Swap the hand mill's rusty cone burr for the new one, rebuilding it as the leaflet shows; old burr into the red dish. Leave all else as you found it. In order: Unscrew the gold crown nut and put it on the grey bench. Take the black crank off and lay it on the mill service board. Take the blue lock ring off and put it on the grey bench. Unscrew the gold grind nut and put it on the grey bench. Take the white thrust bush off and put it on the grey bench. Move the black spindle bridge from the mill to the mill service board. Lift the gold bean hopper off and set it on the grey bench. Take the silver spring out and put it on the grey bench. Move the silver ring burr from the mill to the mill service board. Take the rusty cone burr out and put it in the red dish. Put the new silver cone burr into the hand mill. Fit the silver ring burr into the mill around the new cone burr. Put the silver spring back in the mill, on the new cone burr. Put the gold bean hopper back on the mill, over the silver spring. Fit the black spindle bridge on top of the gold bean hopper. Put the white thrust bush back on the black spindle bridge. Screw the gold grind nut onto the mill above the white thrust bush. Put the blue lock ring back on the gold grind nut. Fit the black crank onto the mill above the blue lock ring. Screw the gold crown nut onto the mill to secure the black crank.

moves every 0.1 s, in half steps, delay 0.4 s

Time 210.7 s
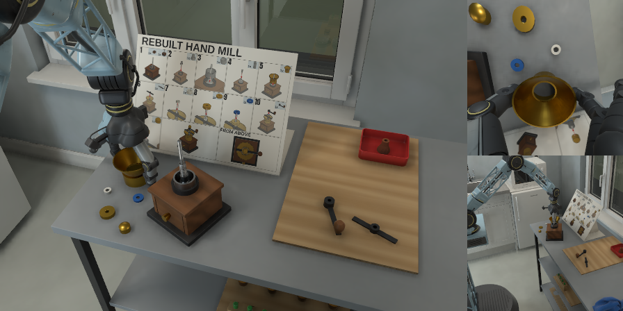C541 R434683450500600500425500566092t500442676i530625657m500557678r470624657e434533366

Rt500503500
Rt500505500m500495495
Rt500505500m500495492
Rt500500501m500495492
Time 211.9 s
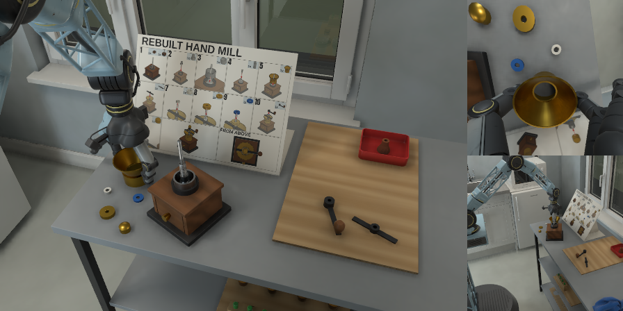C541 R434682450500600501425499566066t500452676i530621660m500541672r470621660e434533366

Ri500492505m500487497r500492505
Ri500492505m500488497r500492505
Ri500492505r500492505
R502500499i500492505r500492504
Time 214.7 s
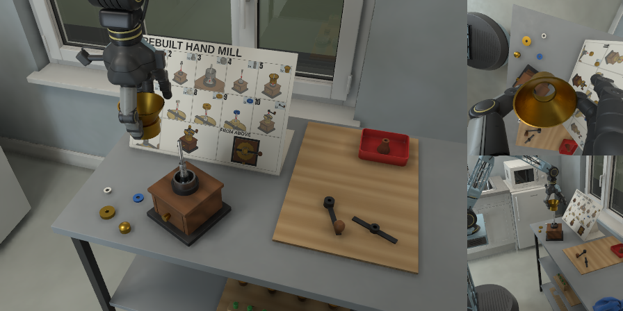C541 R451632435500600501517499598060t500455675i530594677m500538671r470594676e426507338

R543498464497534500500
R527514480499524498500
R509520492
R502518496500504500500
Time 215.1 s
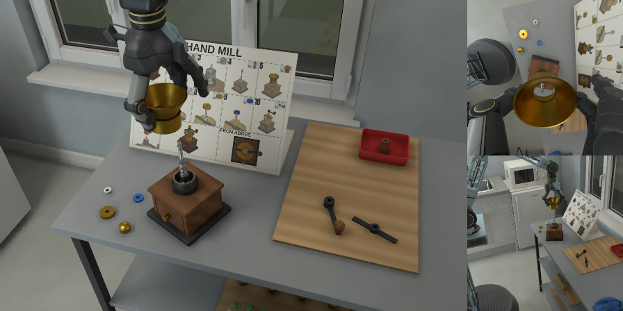C541 R464621423500600501554499584060t500455675i530594677m500538671r470594676e426500327

R500512500
R500506500t500507499m500490497
R500502500
hold
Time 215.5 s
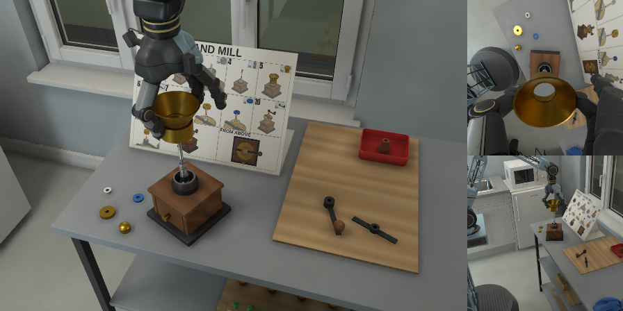C541 R469623420500600500566500575060t500455675i530594677m500538671r470594676e427500326

hold
hold
R502502499503500497500
R502510499506500495500
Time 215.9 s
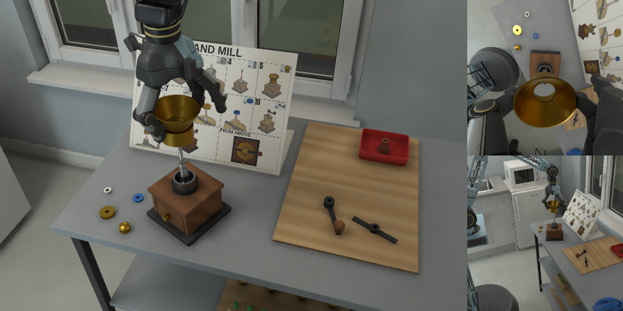C541 R469625419500600500566500575060t500455675i530594677m500538671r470594676e427500327

R500522497
R499534498e493506514
R501554502502500499500
R500572500
R500584497
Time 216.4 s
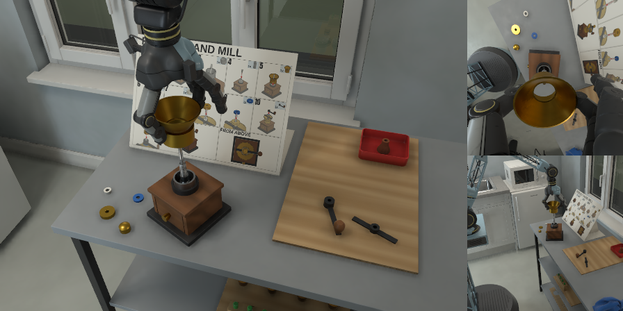C541 R470626420502600502566497575060t500455675i530594677m500538671r470594676e426500326

R502584499
R500576500
R500564500
R499544498
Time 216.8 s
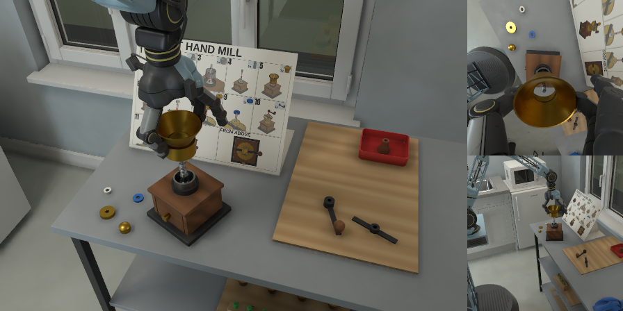C541 R469637420503600503566496575060t500455675i530594677m500538671r470594676e426502331

R499526498
R499516498
R500512500
R500512500
